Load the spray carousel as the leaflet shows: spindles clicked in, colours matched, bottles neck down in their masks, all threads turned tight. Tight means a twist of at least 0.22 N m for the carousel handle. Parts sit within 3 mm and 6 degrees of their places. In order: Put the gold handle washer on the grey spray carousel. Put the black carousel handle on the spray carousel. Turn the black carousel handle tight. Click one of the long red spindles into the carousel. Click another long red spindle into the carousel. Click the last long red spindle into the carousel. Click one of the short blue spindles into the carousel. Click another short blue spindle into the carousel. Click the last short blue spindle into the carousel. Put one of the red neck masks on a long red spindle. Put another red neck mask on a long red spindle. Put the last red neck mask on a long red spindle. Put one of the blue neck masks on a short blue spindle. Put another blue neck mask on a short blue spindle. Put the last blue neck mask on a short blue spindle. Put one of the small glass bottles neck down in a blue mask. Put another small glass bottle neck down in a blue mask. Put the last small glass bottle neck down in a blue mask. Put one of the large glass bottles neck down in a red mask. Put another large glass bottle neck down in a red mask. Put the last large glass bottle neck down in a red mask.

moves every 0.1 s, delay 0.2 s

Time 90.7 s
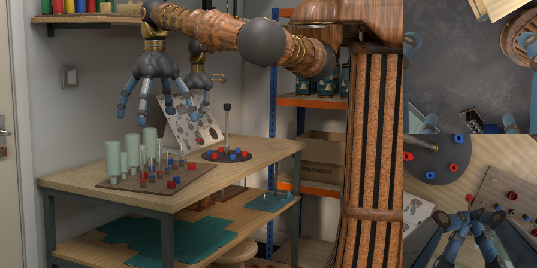C510 R495580816500600496430497429001t500491679i510500679m500511680r489500679e586505872 L467554627500600500527500596195t500610679i610500679m500390679r390500679e533502548

R512498553501499500500e529502506
R511498552501499500500e524502504
R512499551501499500500e522502503
R516501545501499500500e524503503
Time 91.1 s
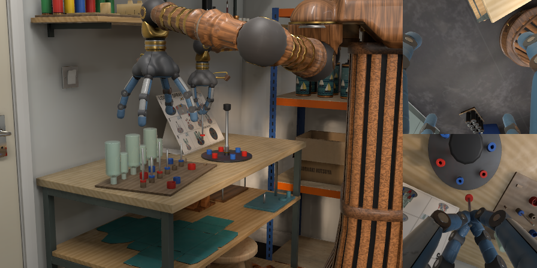C510 R500579839500600495431497427001t500491679i510500679m500511680r489500679e600505874 L467554627500600500527500596195t500610679i610500679m500390679r390500679e533502548

R521503536502499501500e525501502
R528507522
R534512509503499500500
R532516500
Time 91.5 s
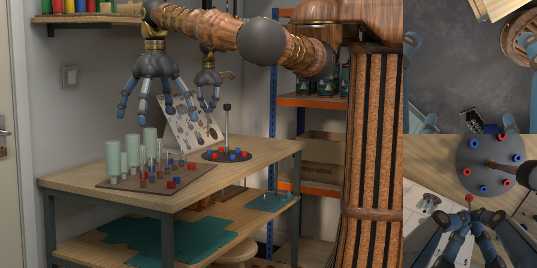C510 R509581855500600497432497426001t500491679i510500679m500511680r489500679e612507876 L467554627500600500527500596195t500610679i610500679m500390679r390500679e533502548

R526517496502500500500
R517515495e512505500
R509512497t500515491r518500488e504503500
R503506499
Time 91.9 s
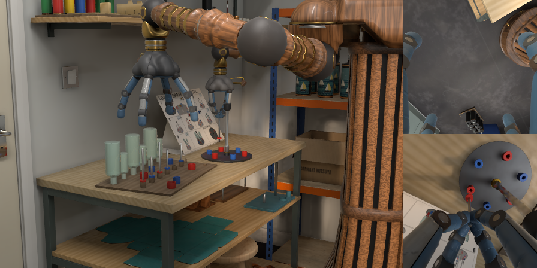C510 R520589855499600500433499426001t500491679i510500679m500511680r489500679e623510876 L467553627500600500527500596195t500610679i610500679m500390679r390500679e533501548

hold
hold
hold
hold
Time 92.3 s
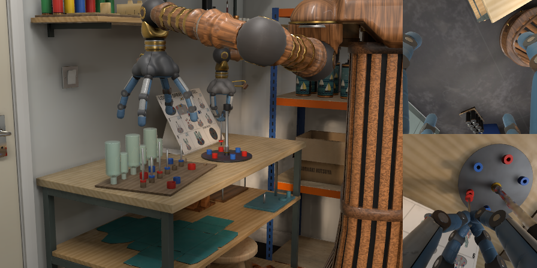C510 R521590855500600500433499426001t500491679i510500679m500511680r489500679e623510876 L467554627500600500527500596195t500610679i610500679m500390679r390500679e533501548

R501501499
R501502498
R500503498
R500503498
R501504499
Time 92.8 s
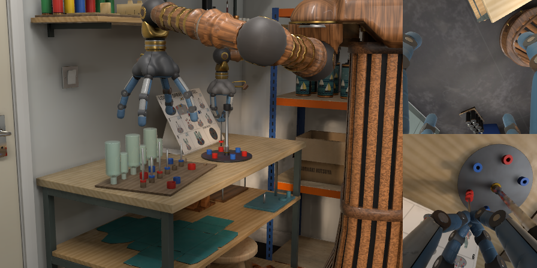C510 R520591854500600499433499426001t500491679i510500679m500511680r489500679e623511876 L467554627500600500527500596195t500610679i610500679m500390679r390500679e533501548

R501504499
R502504500
R502504500
R502505501
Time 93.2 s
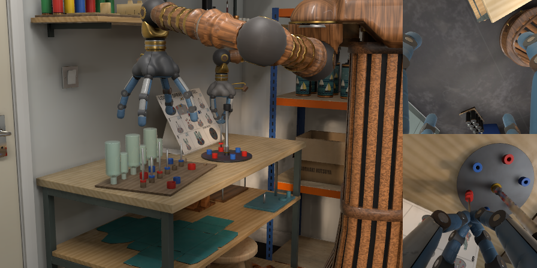C510 R520594854500600499433499426001t500491679i510500679m500511680r489500679e623512876 L467554627500600500527500596195t500610679i610500679m500390679r390500679e533501548

R502505501501500500500
R502505501
R501505500
R501505500
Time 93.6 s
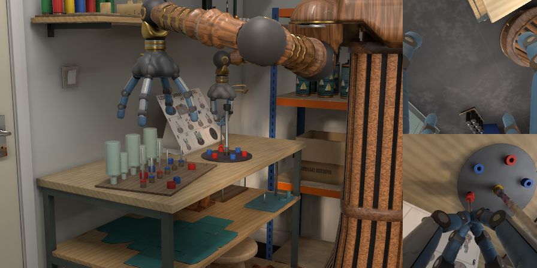C510 R521596855500600500433500426001t500491679i510500679m500511680r489500679e623514876 L467554627500600500527500596195t500610679i610500679m500390679r390500679e533501548

R501505500
R501507500i481501488m500478486r518500489
R501509500
R501511500
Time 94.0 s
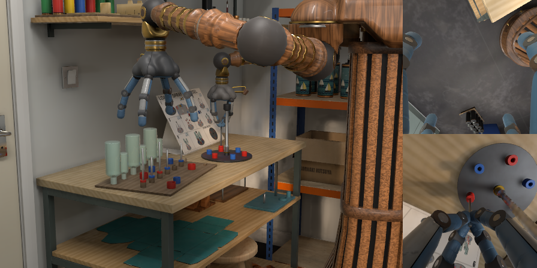C510 R521597855499600500433500426001t500491679i510500679m500511680r489500679e623515876 L467554627500600500527500596195t500610679i610500679m500390679r390500679e533501548

R501500501i481500488r520500488
hold
hold
hold
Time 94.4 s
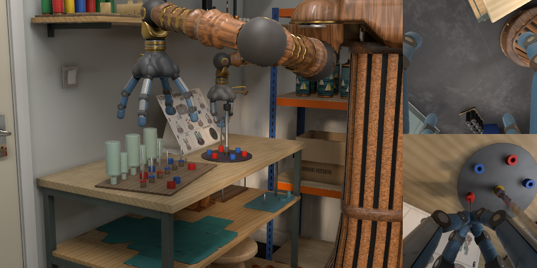C510 R521597855500600500433500426001t500491679i510500679m500511680r490500679e623515876 L467554627500600500527500596195t500610679i610500679m500390679r390500679e533502548

hold
hold
R502498500
R502496500
hold
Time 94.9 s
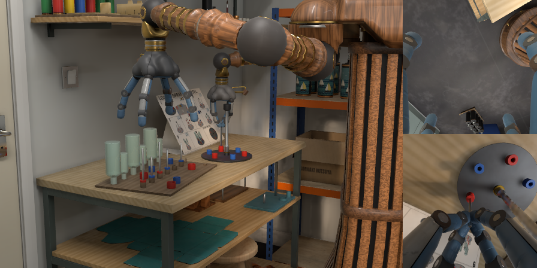C510 R521597855500600500433500426001t500491679i510500679m500511680r489500679e623515876 L467554627500600500527500596195t500610679i610500679m500390679r390500679e533501548

R501496500
hold
hold
R502493500t500511494i485500491m500483490r515500491
R502487500t500504498i495500497m500494497r505500497
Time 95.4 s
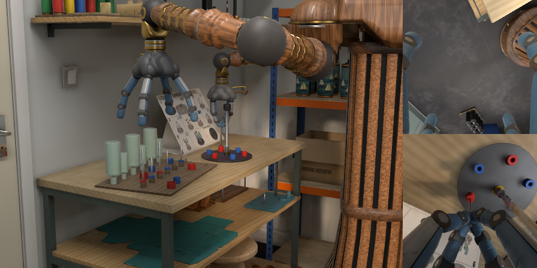C510 R521597855500600500433500426001t500491679i510500679m500511680r489500679e623515876 L467554627500600500527500596195t500610679i610500679m500390679r390500679e533501548

R501478500t500499500i501500500m500500499r499500500
R501468499t500498500i501500500m500500499
R501461499t500497500i502501500m500500499r497500500e497478499
R500458498t500493500i506500500m500506500r493500500e498476499
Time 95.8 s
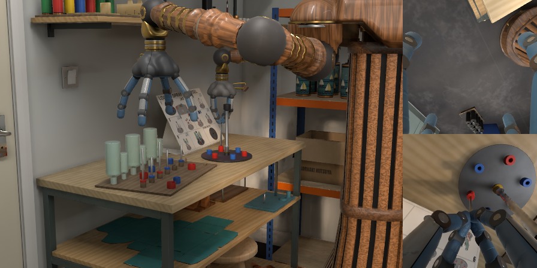C510 R521589855499600501433500426003t500490679i512499679m500513680r488500679e624511876 L467553627500600500527500596195t500610679i610500679m500390679r390500679e533501548

R496456495499500500500t500488500i511500500m500510499r489500500e493475498
R493459491t500485500i515500500m500515499r485500500e489477498
R488467483499500500500r489500500e483483499
R483477474499501501500m500507500e475488499
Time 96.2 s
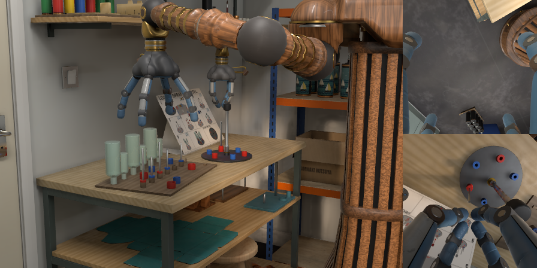C510 R519570853499600500433500426024t500478679i521500679m500521679r478500679e622500875 L467554627500600500527500596195t500610679i610500679m500390679r390500679e533502548

R479489464499501501500t500498500e470494500
R477498458499501501500e464497499
R477503455499501501500e461499498
R477504454499501502500e461502497
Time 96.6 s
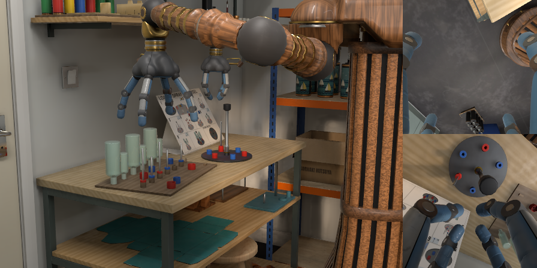C510 R510564838498600499432498427036t500472679i528500679m500528679r472500679e610496874 L467554627500600500527500596195t500610679i610500679m500390679r390500679e533501548

R477504454499501502500e460503496
R478505454498501502500e460502494
R477505454e458502492
R477506454499501501500e456503490
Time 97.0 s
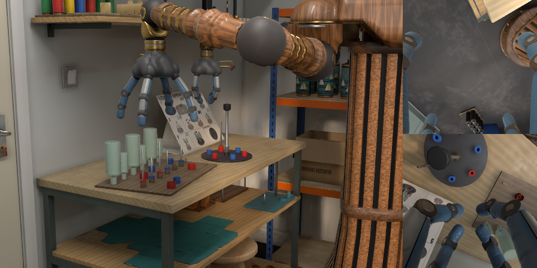C510 R500567818496600498430496428036t500472679i528500679m500528679r472500679e593496872 L467554627500600500527500596195t500610679i610500679m500390679r390500679e533501548

R478507455499502501500e455503487
R478508455e455504485
R479509454e454504482
R479509454500500501500e454503479
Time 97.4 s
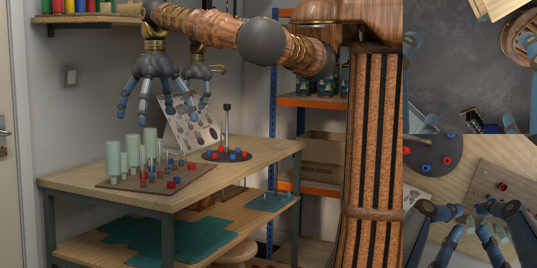C510 R489570798495600497429495430036t500472679i528500679m500528679r472500679e573496866 L467554627500600500527500596195t500610679i610500679m500390679r390500679e533501548

R479509455e454504476
R479510455e455507474
R479510455500501500500e455507471
R479510455e456507468
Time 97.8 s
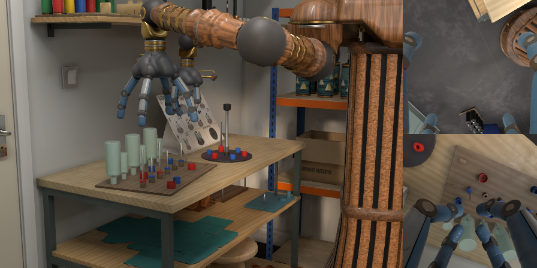C510 R480575777495600498429495430036t500472679i528500679m500528679r472500679e553498856 L467554627500600500527500596195t500610679i610500679m500390679r390500679e533501548

R479510455500501500500e458507466
R479510455500501499500e459508463
R479509455500501499500e461508461
R479509456501501499500e464508460
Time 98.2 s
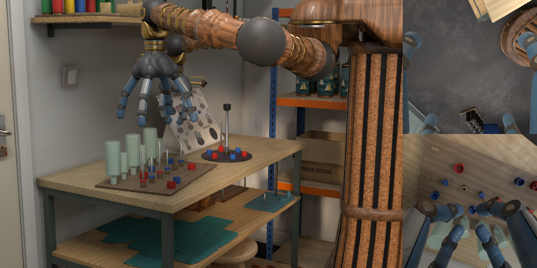C510 R470580757498600499427498431036t500472679i528500679m500528679r472500679e535500841 L467554627500600500527500596195t500610679i610500679m500390679r390500679e533501548

R482508462501501500500e470507463
R485506468500502500500e477507469
R490504478
R495502487500500500500
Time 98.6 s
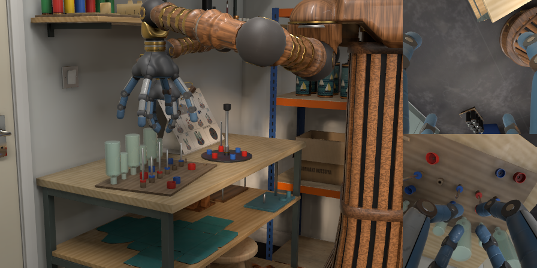C510 R461583740500600500426500433036t500472679i528500679m500528679r472500679e521503825 L467554626500600500527500596195t500610679i610500679m500390679r390500679e533501548

R499501495
R500499499
hold
hold
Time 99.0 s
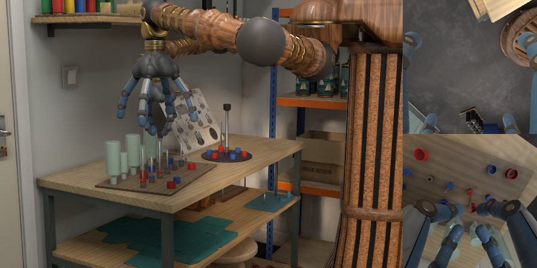C510 R459584736500600501426501433036t500472679i528500679m500528679r472500679e519504821 L467554627500600500527500596195t500610679i610500679m500390679r390500679e533501548

R502503501t500503500i496500500m500497500r503500500
R502507501t500506500i494500500m500495500r505500500
R501513501r505500500
R501517501499500501500t500506500i494500500m500495500r505500500
R501520501t500506500i494500500m500495500r505500500e499511500
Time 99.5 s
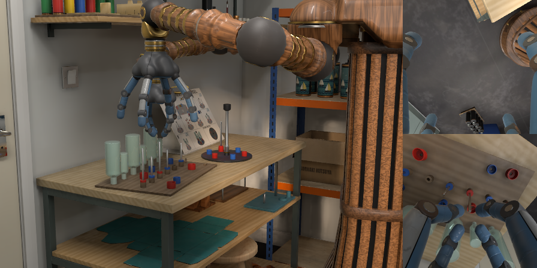C510 R459587736500600500426500433029t500476679i525500680m500525679r475500679e519506821 L467554627500600500527500596195t500610679i610500679m500390679r390500679e533501548

R502519501t500506500i494500500m500495500r505500500
R501513501t500506500i493500499m500494500r506500500
R501508501t500506500i493500499m500494500r506500500
Rt500506500i493500500m500494500r506500500
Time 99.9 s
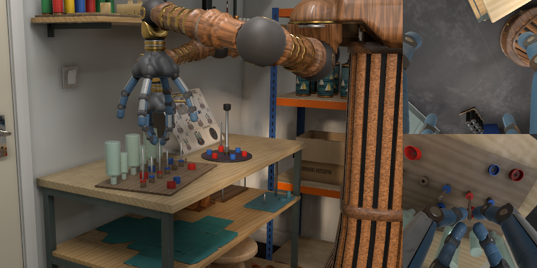C510 R459595736500600500426500433017t500483679i518500680m500520679r480500679e519510821 L467554627500600500527500596195t500610679i610500679m500390679r390500679e533501548

R502500500t500506500i494500500m500494500r506500500
Rt500506499i494500499m500494499r506500499
Rt500504499i494500499r507500499
Ri497500498r503500498
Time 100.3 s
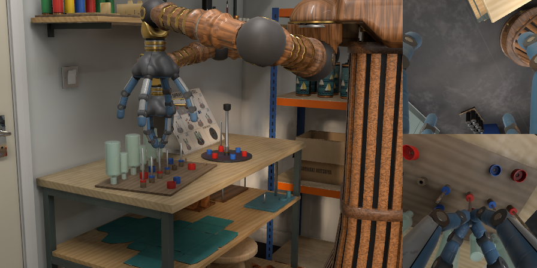C510 R459596736500600500426499433004t500489680i512500680m500514680r486500680e519511821 L467554627500600500527500596195t500610679i610500679m500390679r390500679e533501548

Rt500508496i490500494m500489494r510500494
R501500501t500513492i483500488m500482489r517500489
Rt500515490i478500486m500478486r521500487
Ri479500487
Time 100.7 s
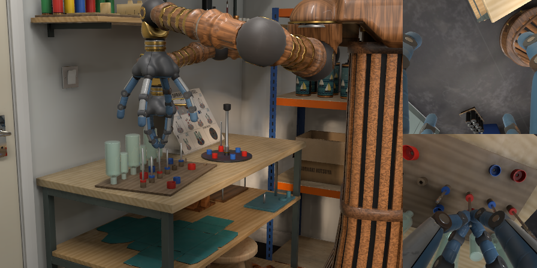C510 R459597736499600500426499433002t500491680i510500680m500513680r488500679e519511821 L467554627500600500527500596195t500610679i610500679m500390679r390500679e533501548

Rt500514492i480500488
Ri480501488m501479487
hold
R501497501
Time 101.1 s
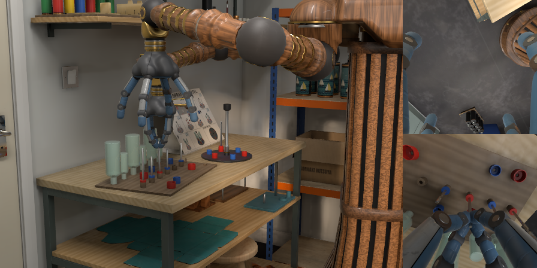C510 R459597736499600500426499433001t500492679i509499679m499512679r489500679e519511821 L467554627500600500527500596195t500610679i610500679m500390679r390500679e533501548

R501493501
R503486501
R504480502
R509476506e505486506
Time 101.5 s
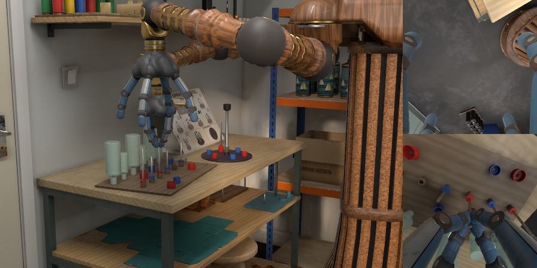C510 R459595736499600500426499433001t500492679i509500679m500512680r489500679e519509822 L467554627500600500527500596195t500610679i610500679m500390679r390500679e533501548

R517474512500501499500e509482511
R526476519
R535481525500500499500
R540485530i480501487r519502487
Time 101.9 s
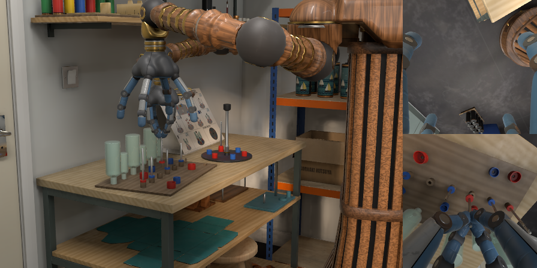C510 R464585739500600500425500434001t500492679i509500679m500512680r489500679e524502828 L467554627500600500527500596195t500610679i610500679m500390679r390500679e533501548

R541487533500500498500e530491533
R540488535e533490533
R539489538e537493534
R538490540e540495533
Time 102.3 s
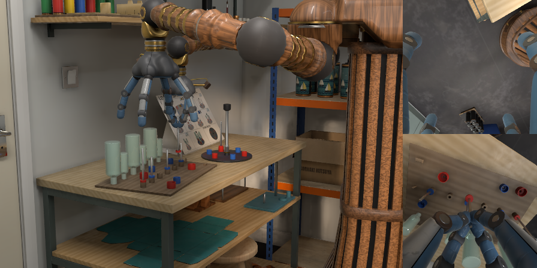C510 R481578752500600499425500434001t500492679i509500679m500512680r489500679e538498843 L467554627500600500527500596195t500610679i610500679m500390679r390500679e533501548

R536490541500500498500e542495531
R535490542e545496530
R535490542m501478486r519501488e548496528
R535492542e550498526
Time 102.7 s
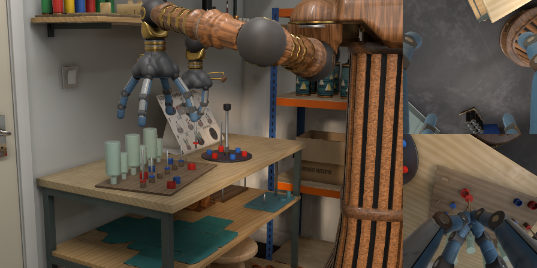C510 R496574770501600499425500434001t500492679i509500679m500512680r489500679e557495858 L467554627500600500527500596195t500610679i610500679m500390679r390500679e533501548

R535493543e552500523
R535493543e554500520
R535493543e556500517
R535494542e558500514
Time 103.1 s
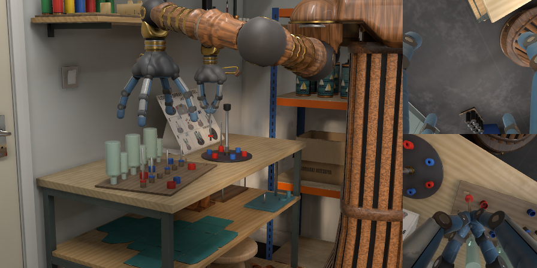C510 R511570788501600499425500434001t500492679i509500679m500512679r489500679e582494869 L467554627500600500527500596195t500610679i610500679m500390679r390500679e533501548

R535496542e559503511
R535499542e558506507
R535502541500500500500e560508504
R535506540i480502487r518501489e558510500
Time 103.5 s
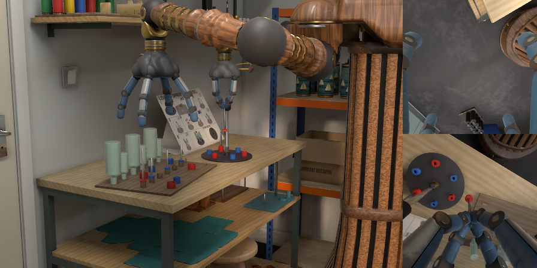C510 R526568807501600499425500434001t500492679i509500679m500512679r489500679e609496874 L467554627500600500527500596195t500610679i610500679m500390679r390500679e533501548

R534510538501500501500e557512497
R530517533e547514495
R524524526
R516530517501500500500
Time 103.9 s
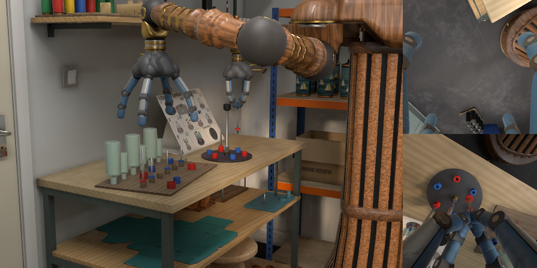C510 R541572824500600499425499433001t500492679i509500679m500512680r489500679e635502873 L467554627500600500527500596195t500610679i610500679m500390679r390500679e533501548

R508534509
R503530503
R501521500
R501511499
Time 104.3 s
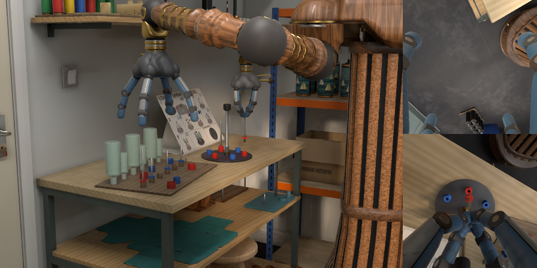C510 R546586831500600499425499433001t500492679i509500679m500512680r489500679e642511873 L467554627500600500527500596195t500610679i610500679m500390679r390500679e533501548

R501504499
R501500499
hold
hold
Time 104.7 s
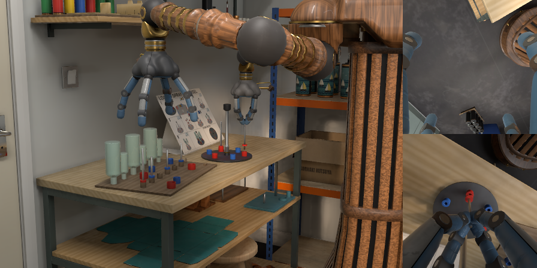C510 R546590831500600500425500433001t500492679i509500679m500512680r489500679e642513873 L467554627500600500527500596195t500610679i610500679m500390679r390500679e533501548

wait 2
R501500499m501477485r518502489
R500502499
R500503499
R501504499
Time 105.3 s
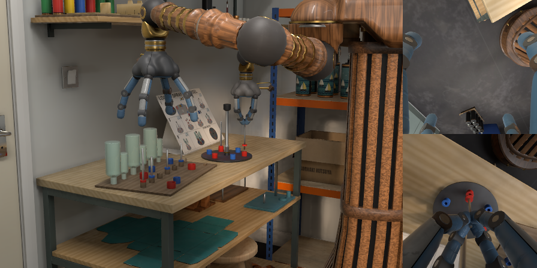C510 R546591831500600500425500433001t500492679i509500679m500512679r489500679e642514873 L467554627500600500527500596195t500610679i610500679m500390679r390500679e533501548

R501504499e499500501
R501504500e499500501
R501505501e499503501
R502505501e499502500
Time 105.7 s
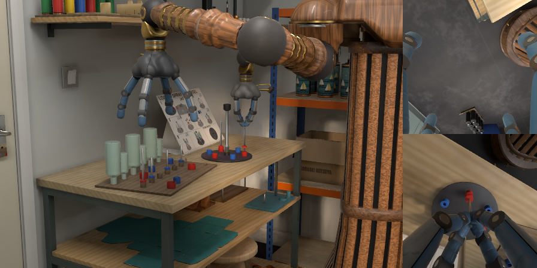C510 R546593830500600500425500433001t500492679i509500679m500512679r489500679e641514873 L467554627500600500527500596195t500610679i610500679m500390679r390500679e533501548

R502505501
R501504501
R501505500
R501505500
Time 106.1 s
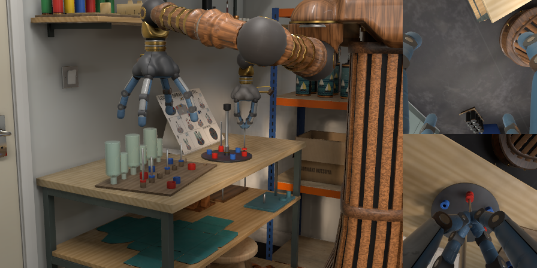C510 R546595831500600500425500433001t500492679i509500679m500512679r489500679e642515873 L467554627500600500527500596195t500610679i610500679m500390679r390500679e533501548

R501505500
R501505500
R501507500i481503488r517502490
R501509500
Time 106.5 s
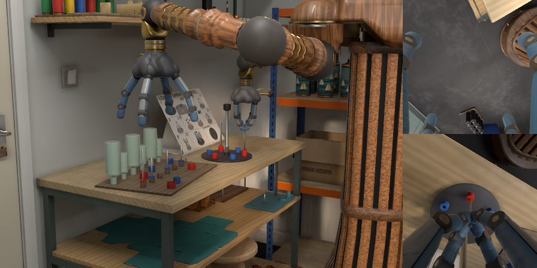C510 R546597831500600500425500433001t500492679i509500679m500512679r489500679e642517873 L467554627500600500527500596195t500610679i610500679m500390679r390500679e533501548

R501511500
R501500501t500514491i480500487m500479487r520500487
hold
R500501500
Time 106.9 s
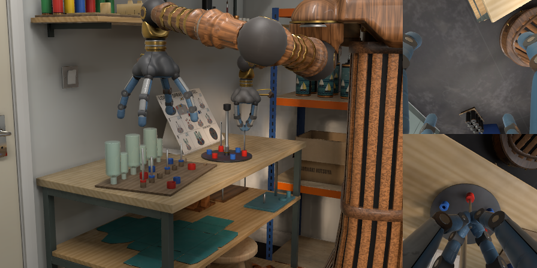C510 R546597831500600500425500433001t500492679i509500679m500512679r489500679e642517873 L467554627500600500527500596195t500610679i610500679m500390679r390500679e532501548

hold
hold
hold
R501498499
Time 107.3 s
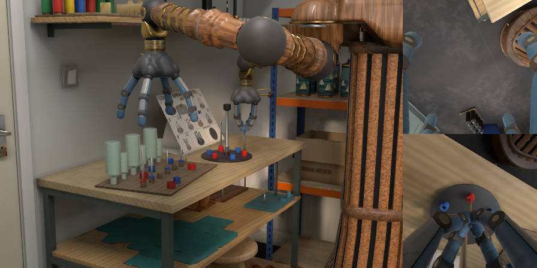C510 R546597831500600500425500433001t500492679i509499679m500512679r489500679e642517873 L467554627500600500527500596195t500610679i610500679m500390679r390500679e533501548

R501496499
R501496500
hold
hold
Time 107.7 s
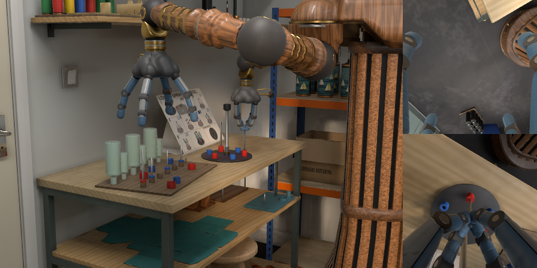C510 R546597831500600499425500433001t500492679i509499679m500513679r489500679e642517873 L467554627500600500527500596195t500610679i610500679m500390679r390500679e533501548

R500492499t500511494i484501491m500484491r515501492
R500486499t500504498i495500497m500494497r505500497
R501476499t500499500i501500500m500500499r500500499
R501467499m500501500r499501500
R501460499t500496500i503500500m500503500r496501501e498474499
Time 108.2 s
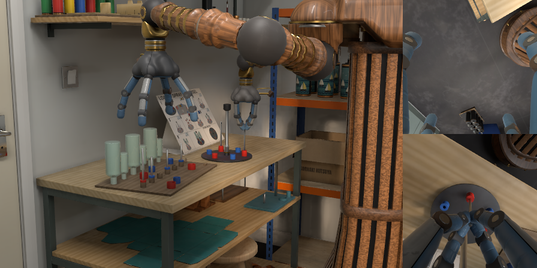C510 R546594831500600499425500434002t500491680i510498680m500514680r489499679e642514873 L467553627500600500527500596195t500610679i610500679m500390679r390500679e533501548

R499456498t500491500i507500499m500507500r492501500e497471499
R496457494t500488499i511500499m500512500r487500500e491474500
R491462489499502499500t500485500i515501500m500515500r485500500e482477502
R483472479499504499500t500489500i512501500m500510500r490500500e467479504
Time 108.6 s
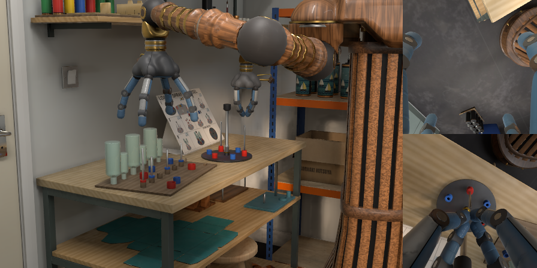C510 R546576830499600500425500434012t500485679i515499679m500517679r484500679e641503872 L467554627500600500527500596195t500610679i610500679m500390679r390500679e533501548

R476482471499504499500t500494500m500504500e455483505
R471490464499505498500e444486505
R468495460499506498500i501500500e436488502
R466497458499506499500e434490498
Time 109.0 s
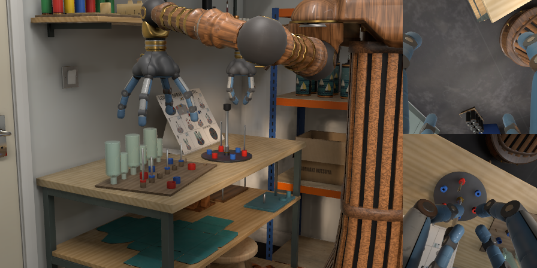C510 R537566820501600499422500438036t500472679i528500679m500528679r472500679e623494874 L467554627500600500527500596195t500610679i610500679m500390679r390500679e533501548

R466497458499506499500e436492495
R467497459499506499500e437491490
R467498459499506499500e439493487
R468500458499506500500e441497484
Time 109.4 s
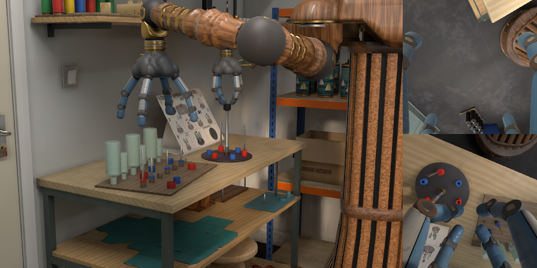C510 R522564802504600499416502445036t500472679i528500679m500528679r472500679e594489871 L467554627500600500527500596195t500610679i610500679m500390679r390500679e533501548

R468502458499507501500e444498481
R468503459500507501500e447497479
R468505459500506501500e447498475
R468505458500506502500e450500473
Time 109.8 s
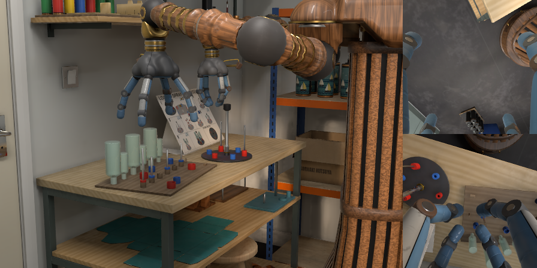C510 R507565783505600498411503454036t500472679i528500679m500528679r472500679e569487862 L467554627500600500527500596195t500610679i610500679m500390679r390500679e533501548

R469505459500506502500e453500471
R469505459500506502500
R468506459501506502500
R468506459501505502500e458505465
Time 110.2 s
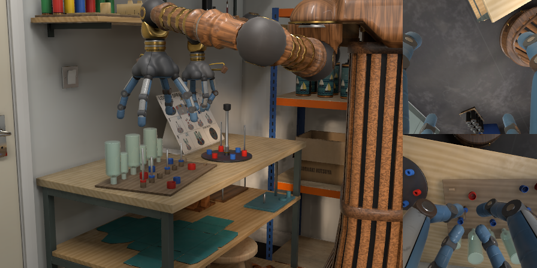C510 R493567765504600498407503463036t500472679i528500679m500528679r472500679e548486849 L467554627500600500527500596195t500610679i610500679m500390679r390500679e533501548

R469506460500504502500e461504462
R469506460500504502500e464506462
R469507459500504502500e466508461
R469507459500503502500e467509458
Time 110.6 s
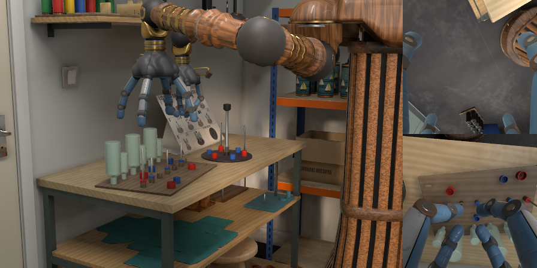C510 R478570746503600500405503470036t500472679i528500679m500528679r472500679e530488832 L467554627500600500527500596195t500610679i610500679m500390679r390500679e533501548

R469508460500503502500e470510457
R468508460500503502500e473511457
R469508460500502502500e475511455
R470509460500502502500e477513454
